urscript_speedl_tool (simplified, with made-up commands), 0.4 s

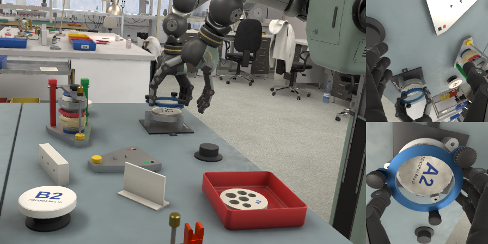R -20 289 1261, 0 100 0, 84 0 54, 102, tips 0 -63 145, 23 54 147, 0 57 147, -23 50 147. L 7 207 990, -39 91 17, -92 -37 -14, 112, tips 0 66 145, 23 -64 147, 0 -64 147, -23 -64 146. Base. Camera 1241, 2 27 96, 100 -8 0

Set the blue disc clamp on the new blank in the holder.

right: speedl(in_tool([0.000, 0.001, 0.027, 0.00, 0.00, 0.01]), a=5)
right: rq_move(79)
right: set_thumb([0.000, 0.000, 0.000])
right: set_index([0.000, 0.000, 0.000])
right: set_middle([0.000, 0.000, 0.000])
right: set_ring([0.000, 0.000, 0.000])
left: speedl(in_tool([0.001, 0.001, -0.001, -0.01, 0.00, 0.00]), a=5)
left: rq_move(28)
left: set_thumb([0.000, 0.000, 0.000])
left: set_index([0.000, 0.000, 0.000])
left: set_middle([0.000, 0.000, 0.000])
left: set_ring([0.000, 0.000, 0.000])
set_base([0.000, 0.000, 0.000])
